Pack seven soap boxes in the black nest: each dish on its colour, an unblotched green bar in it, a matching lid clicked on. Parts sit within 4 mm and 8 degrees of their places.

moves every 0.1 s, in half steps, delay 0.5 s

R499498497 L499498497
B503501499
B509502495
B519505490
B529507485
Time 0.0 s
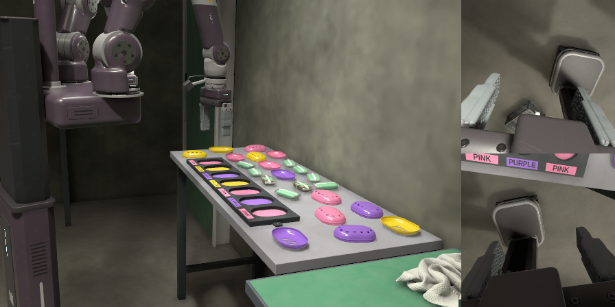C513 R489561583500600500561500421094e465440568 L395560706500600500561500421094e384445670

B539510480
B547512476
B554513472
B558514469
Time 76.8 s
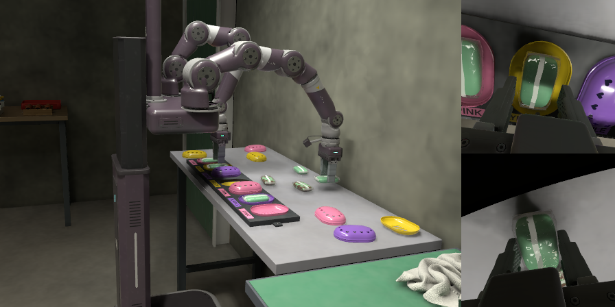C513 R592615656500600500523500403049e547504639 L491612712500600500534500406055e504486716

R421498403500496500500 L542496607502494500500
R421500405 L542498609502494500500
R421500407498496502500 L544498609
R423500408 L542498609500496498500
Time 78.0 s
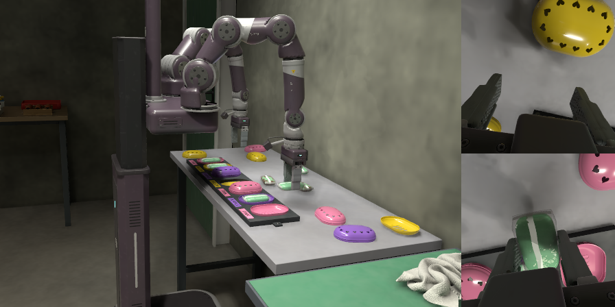C513 R550609606501600500530500405049e536484607 L513608771500600499543499410090e494488752

R495530486 L524502563502496498500
R502522494 L514500535
R500508498
L500498498
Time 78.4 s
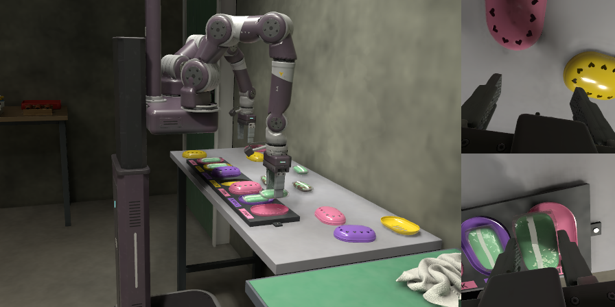C513 R535611588500600501532501405049e529484590 L522608793500600499546500411090e494497760

hold
hold
hold
L514520505
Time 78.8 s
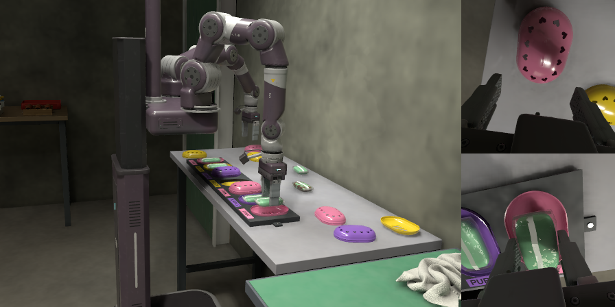C513 R532616584500600500533500406049e524489589 L527608807500600499548499412090e494507765

R498502500 L527542512500498500500
R498512500 L529554512
R498522502 L522550509
R498526500500498500500 L512540505
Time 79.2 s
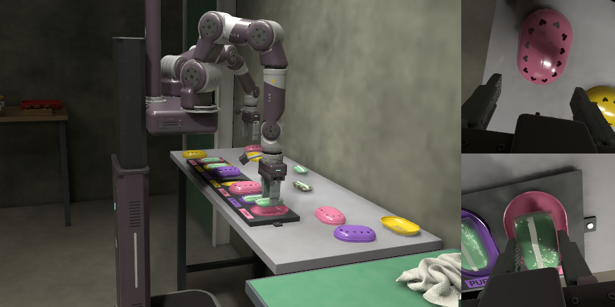C513 R532616584500600500533500406049e524489589 L527608807500600500548500412090e494507765

R498522500 L504528500
R498514498 L500516500
R500506498500500500510 L498508500502500500480
R500502500500500500506 L498504500
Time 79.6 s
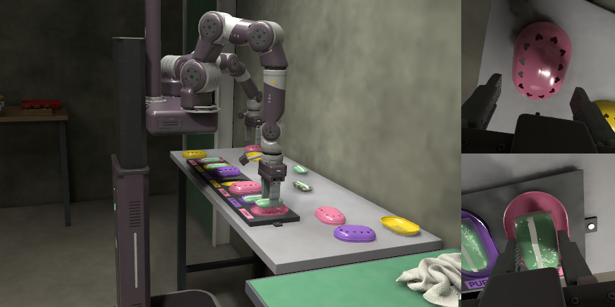C513 R532618584500600500533500406049e524492589 L532617809500600499549500413090e496522765

R498500500 L500500500500500500500
hold
R498496498 L498496498
R498474500 L498472498
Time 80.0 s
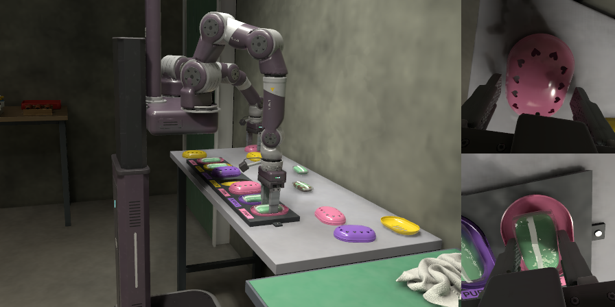C513 R532622585500600500534500406049e524495589 L534622809500600500549500413090e496527765

R502450500500502500500 L496446498500500500497
R514444505500512500500 L484438493500502498500
R531456510502526500520 L469446484500504500500
R561472519502540500500e561472513 L445460473500504500500e494456500
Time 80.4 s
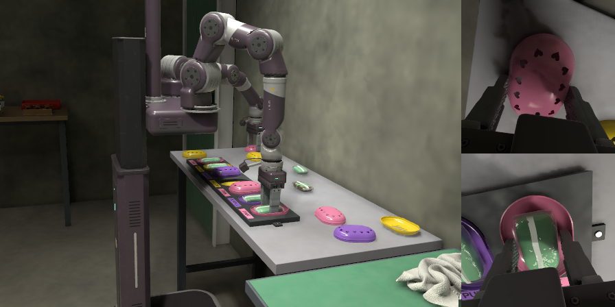C513 R532622585500600500534500406055e524495589 L534623810500600500549500413073e496528765

R586482531502550500522 L424472462500506500497
R602492536500554500500e554504541 L409484453500506500500
R608496538500556498500 L401492448498506500500
R608496540500556498500 L399496452498508502500
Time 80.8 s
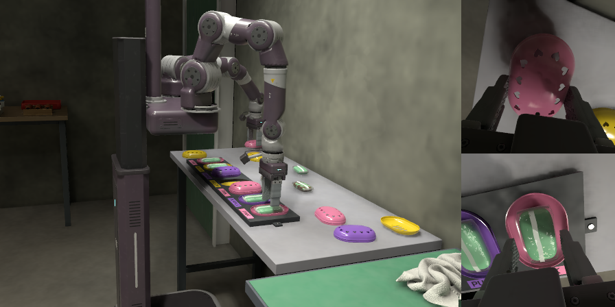C513 R533614585500600499530499405055e524488590 L532615809500600500548500412073e496518765

R608496540502556498500 L399496452498508502500
R610498538502556498500 L401498450498506502500
R612498538502556498500 L401498450498506500500
R610498538500554498500 L403498450498506500500
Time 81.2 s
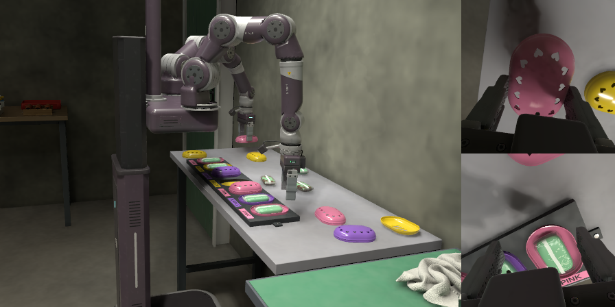C513 R550610590499600500498500400094e535485595 L519609802501600501545501411073e490502763

R608498538500554498500 L403498450500506502500
R610498538500556498500 L401498450500508502500
R606498538502556498500 L405498453
R586498531502552498500 L420498461498506500500
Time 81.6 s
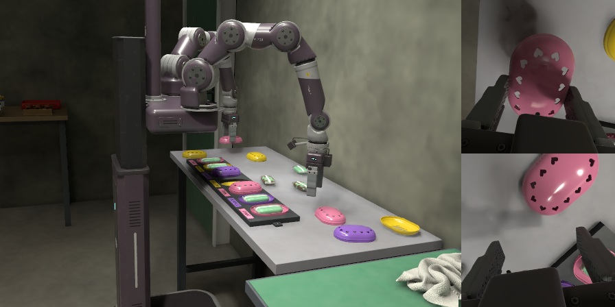C513 R572610598500600500459500409094e542490604 L498609792500600500540500409073e480492762

R565498522500544498500 L442500471498506500500
R535500510500526498500 L467500484500504502500
R512500503500510498500 Le506492536
L496498498
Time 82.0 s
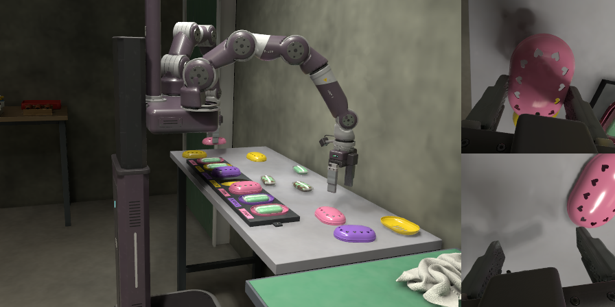C513 R595610606499600499427499432094e549500610 L478609782500600500536500407073e469486761

hold
hold
hold
hold
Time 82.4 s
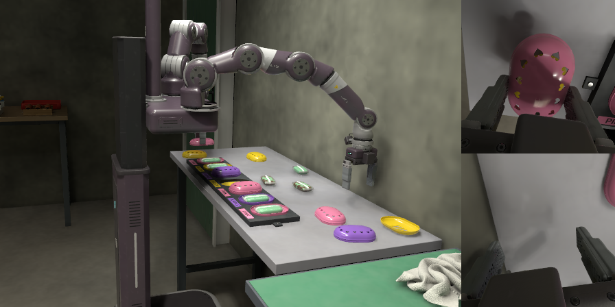C513 R609610611499600500410499457094e553511613 L466609776500600500532500405073e461484761

R498498498 L498498500
R498498498
hold
hold
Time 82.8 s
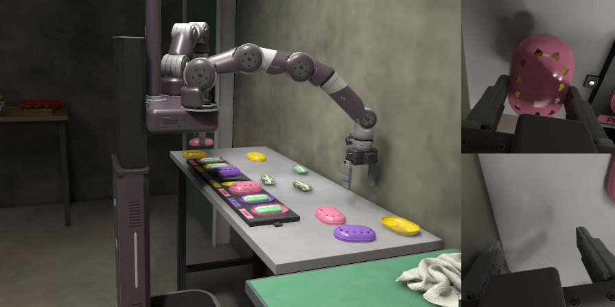C513 R609610612500600500409500458094e553511613 L466609776500600500532500405073e463483765

R498498498 L498498498 B500499500
B500492500
B500478500
B500463501
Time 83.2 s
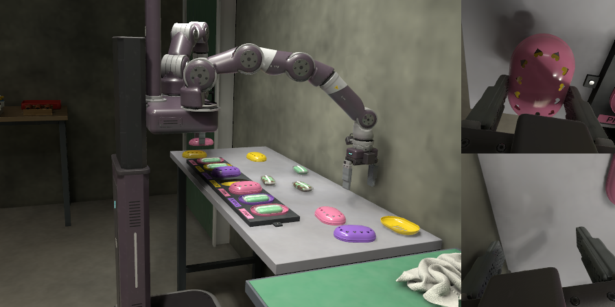C513 R609610611500600500409500458094e553511613 L466609776500600500532500405073e462483765

B500450501
B499442501
B499439501
B499441501
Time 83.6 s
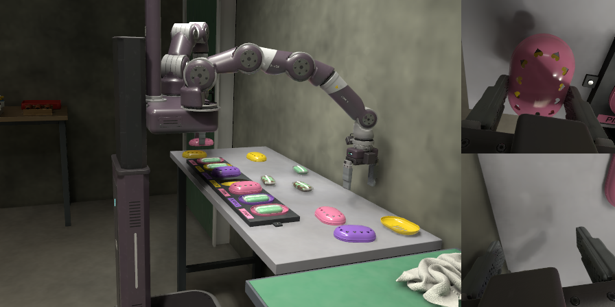C513 R610609609500600499409500458094e555511609 L466609773500600500532500405073e464483761

B500448501
B500459501
B500475501
B500490500
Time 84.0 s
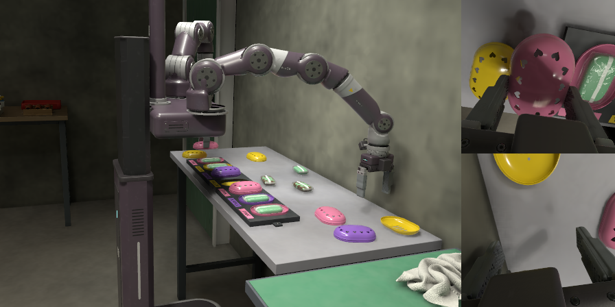C513 R617610589500600500410500457094e560511594 L473608753500600500532500405073e469483746

hold
hold
hold
hold
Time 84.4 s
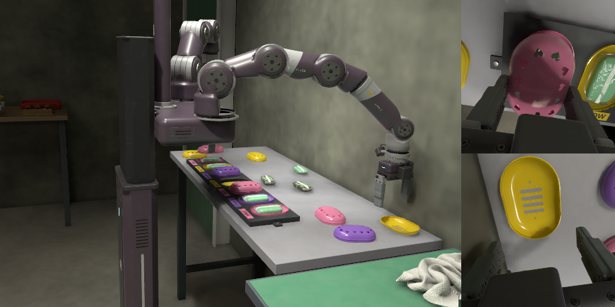C513 R624610569500600501410500457094e568511572 L479608733499600501533501406073e476483723

hold
hold
hold
L498502502
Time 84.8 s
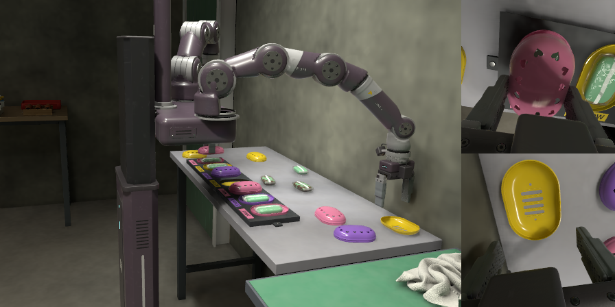C513 R623609571500600500410500457094e568511572 L479609735500600500533500406073e476483723

L498512502
L498522500
L496526500
L498522500
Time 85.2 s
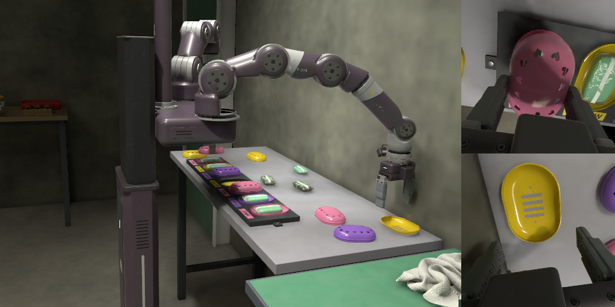C513 R624610570500600500410500457094e568511571 L479608734500600500533500406073e476483723

hold
L500502500500500498505
L498498498
Le498502498
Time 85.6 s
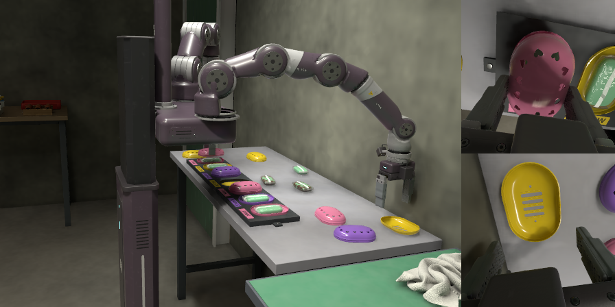C513 R624610570500600500410500457094e568511571 L479612734500600500533500406073e476486724

Le498502492
L498498500500500500500
Le497502488
hold
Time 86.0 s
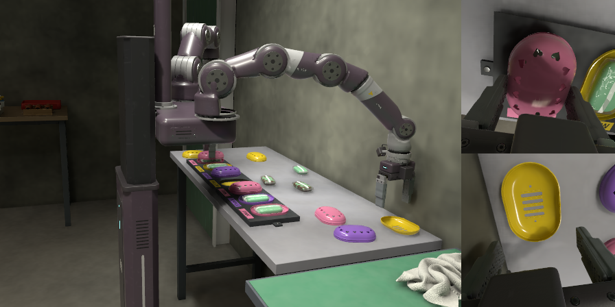C513 R624610570500600500410500457094e568511571 L479614734500600500533500406076e476489725

hold
L496504498
L494508496500500500490
L496512496
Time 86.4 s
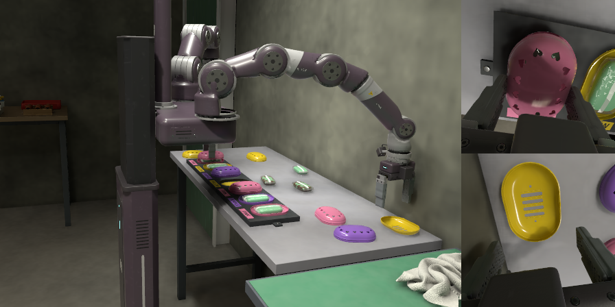C513 R624610570500600500410500457094e568511571 L479614734500600500533500406077e476488726

L498510498
L498508498
L500506500
L504504500
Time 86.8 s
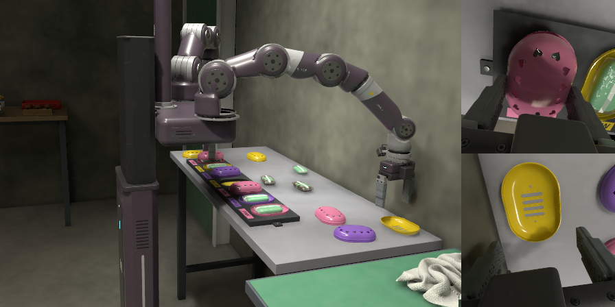C513 R624610570500600500410500457094e568511571 L478615734500600500533500406077e476489726

L506504500
L502502500
L498504498500498498510
L498504498500498500509
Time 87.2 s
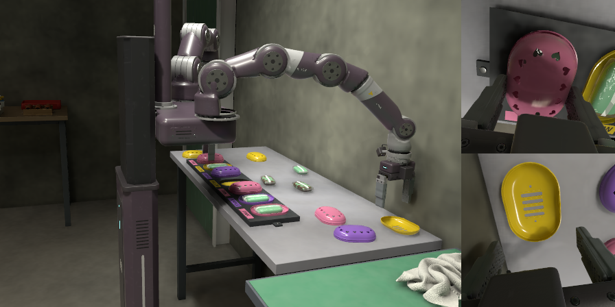C513 R624610570500600500410500457094e568511571 L478617734500600500533500406077e476491725

L498500500500500500500
Le507498522
L498494500
L504474502
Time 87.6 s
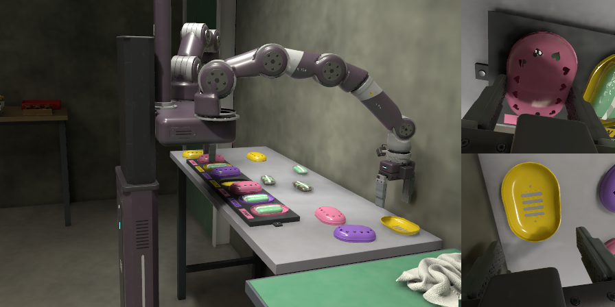C513 R624610570500600500410500457094e568511571 L479618734500600500533500406087e476493726

L510456505
L508464502
hold
hold
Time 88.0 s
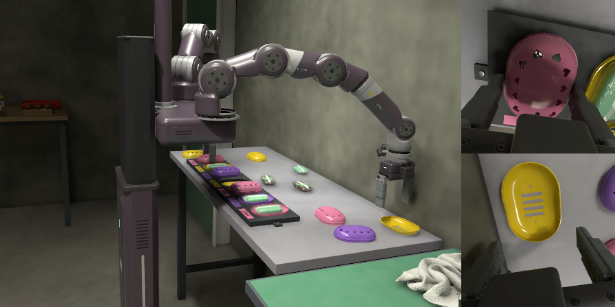C513 R624610570500600500410500457094e568511571 L479619734500600500533500406086e476493726

L498500500500500500460
L498498500500500500460
L498498498500500500463
hold
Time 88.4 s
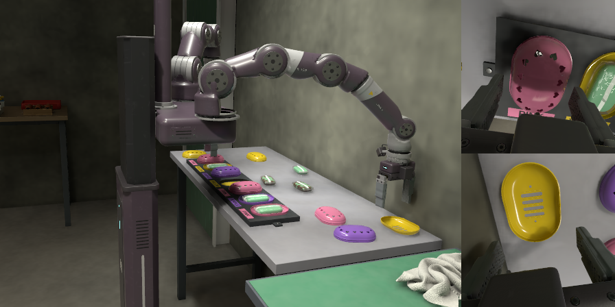C513 R624610570500600500410500457094e568511571 L480612735500600500533500406086e477487724

L500500500
L500508500
L498518498
L498524498
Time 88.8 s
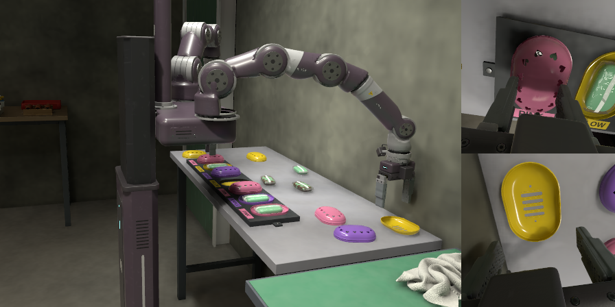C513 R624610570500600500410500457094e568511571 L480612735500600500533500406044e477487724

L498526498
hold
L498526500
hold
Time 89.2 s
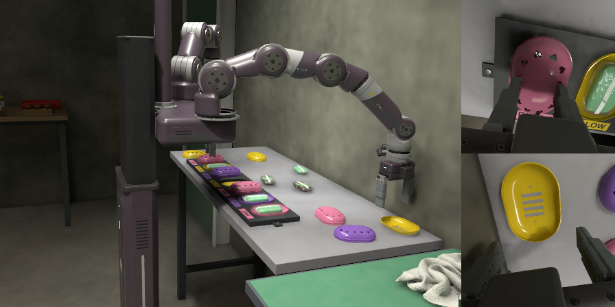C513 R624610570500600500410500457094e568511571 L480614735500600500533500406044e477488724

hold
L498498500
L496476502
L489468517500504500500
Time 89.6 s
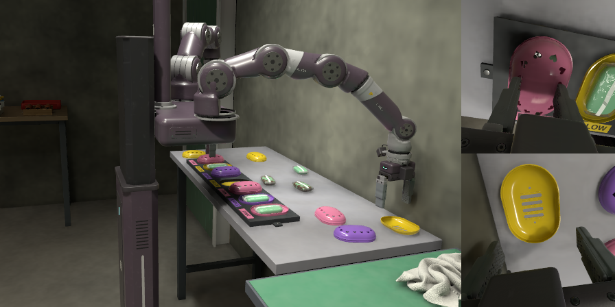C513 R624610570500600500410500457094e568511571 L480614735500600500534500406044e478489725

L474472530500508500523
L455484551500512500500
L439492572502514500540
L429496586502516500523
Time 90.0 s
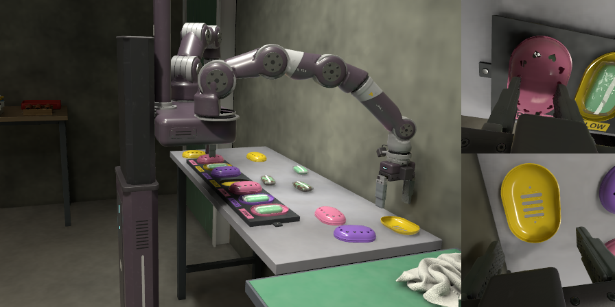C513 R624610570500600500410500457094e568512571 L480614734500600499534500406044e477489725

L424498592500516500500
L424498592500516500500
L426498590500516502500
L437498572502514502500
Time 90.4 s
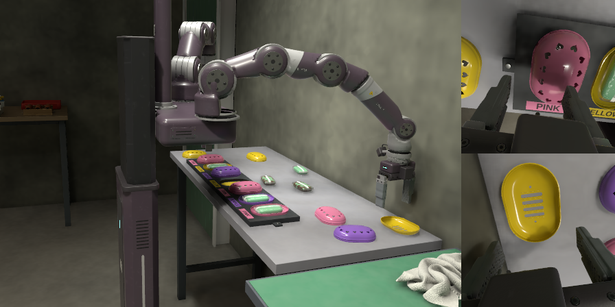C513 R624610570500600500410500457094e568511571 L472609745500600500526500403089e469485726

L453500553502512502500
L474498528502508500500
L491498509
hold
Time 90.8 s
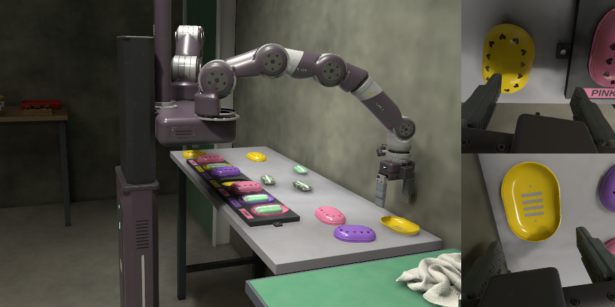C513 R624610570500600500410500457094e568511571 L459609761501600499516499401090e460489730

hold
hold
hold
L500500498
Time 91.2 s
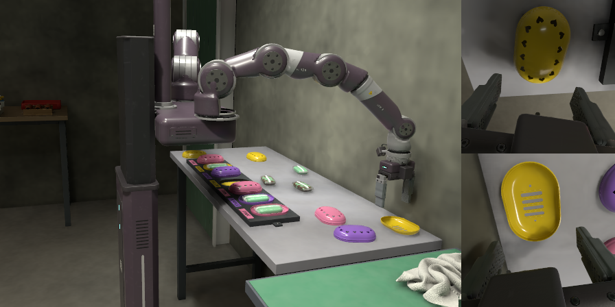C513 R624610570500600500410500457094e568511571 L451609771500600499508499400090e454494733

hold
hold
hold
R507520480500504500500 L516518501
R516540465500510500500 L532540502
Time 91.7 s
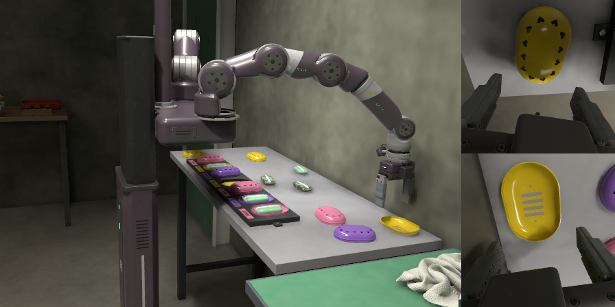C513 R624610570500600500410500457094e568511571 L451609771500600500509500400090e454494733

R518554463500510500500 L536552502
R516552471500508498500 L528548502
R505542482 L514538499
R498528492 L502528498
R498516498 L496518500
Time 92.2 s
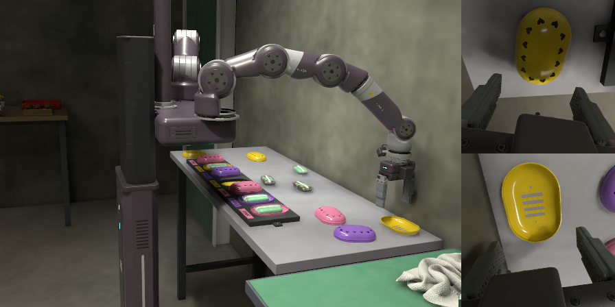C513 R624611569500600500409500458094e568513571 L452610771500600500509500400090e455495734

R498510498 L498508500
L500502498
hold
L498498498
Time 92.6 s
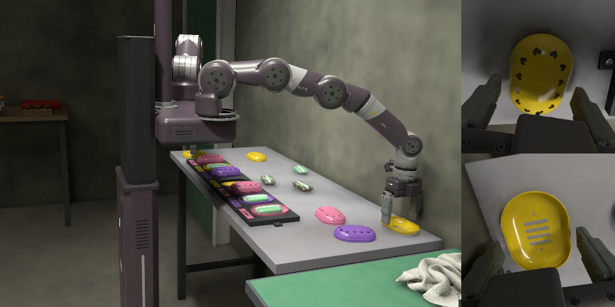C513 R627621563500600500407500463094e569527568 L459620772500600499509499400090e459504736

R498498500500500500487 L498496498500500500480
hold
hold
hold
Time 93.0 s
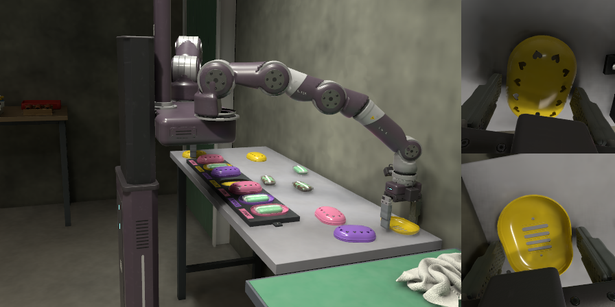C513 R627624563500600500407500463094e568530567 L458623772500600500509500400090e459507737

R498494498 L498494500
R498472498500500500496 L498472500
R496448500 L500448496500500500496
R486438507500494500500 L505440482500498500500
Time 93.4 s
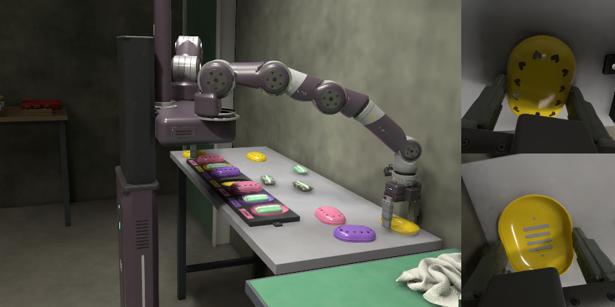C513 R627624563500600500407500463084e568530568 L458623772500600500509500400076e459506737

R471446520502486502500 L514446467500494500500
R448460539502476502500 L526460439500492500500
R426476556500470502500 L537474416500490500500
R414486565500468500500 L544486401498490500500
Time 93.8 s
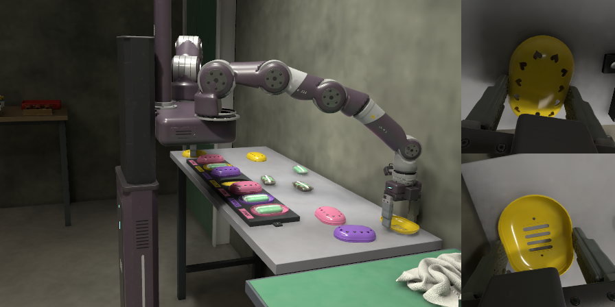C513 R627622563500600500407500463084e569527568 L458621772500600500509500400073e458505736

R407492570500468502500 L549492395498490498500
R405496572500468502500 L549496393498490498500
R405500572500468502500 L549498391498488498500
R407500570502468502500 L549502391498488500500e550490465
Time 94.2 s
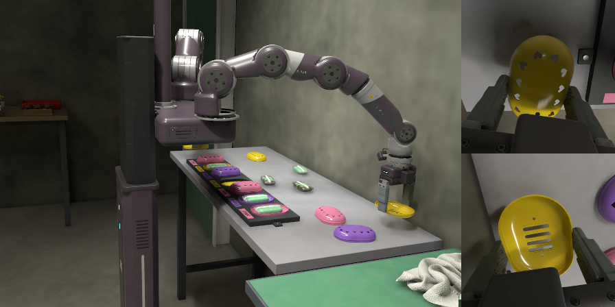C513 R622611568501600500411501454084e567510570 L462610765500600501512501401072e461493732

R407500570502468502500 L547506391498490500500
R405500572500468502500 L549504391498490500500
R405500572500468500500 L546500397500490500500
R405500572502468502500 L537500414500490498500
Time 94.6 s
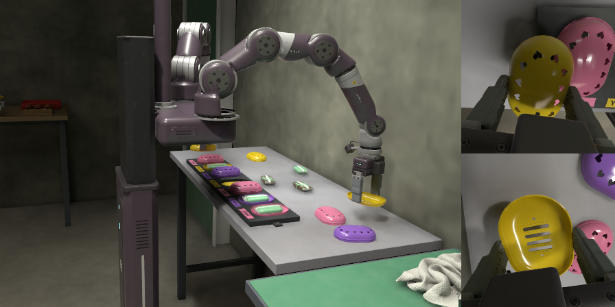C513 R604609582501600499424500436084e561496579 L471609745500600501519501402072e468485725

R405500572502468502500 L526506435498492498500
R405500572500468502500 L514518465
R407500572500468500500 L505528488
R405500574502468500500 L500522498
